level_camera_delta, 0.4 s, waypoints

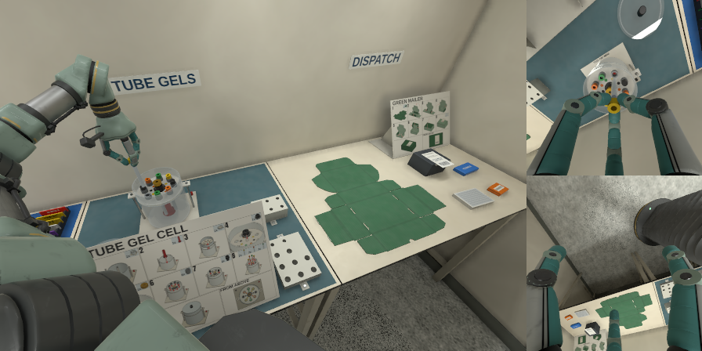R 541 204 -95, 0 100 0, -84 0 54, 142, tips 0 -82 147, 71 41 147, -71 41 147. L -397 388 529, 0 100 0, -95 0 -31, 12, tips 0 14 146, 12 -7 146, -12 -7 146. Base. Head 33 40. Camera 1550, 0 65 76, 100 0 0

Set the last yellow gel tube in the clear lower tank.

R501500500500500500500 L498573500500499499488t500491495i487507492m514506492 B500500500
